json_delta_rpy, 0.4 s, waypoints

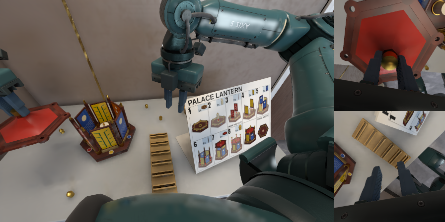R 338 -187 295, -1 0 -100, -85 -53 1, 28. L 542 217 278, -1 1 -100, -47 -88 -1, 26. Base. Head -28 43. Camera 103 -39 528, 65 -34 -68, -46 -89 0

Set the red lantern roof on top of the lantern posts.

{"right": {"position": {"x": 0.0, "y": -0.2, "z": -0.2}}, "left": {"position": {"x": 23.8, "y": -156.1, "z": 4.3}, "rotation": {"roll": -0.3, "pitch": -0.4, "yaw": -0.5}, "grip": 0.00}, "base": {"forward": 0.1, "left": 0.2, "turn_left": 0.0}, "head": {"pan": 0.1, "tilt": 0.0}}
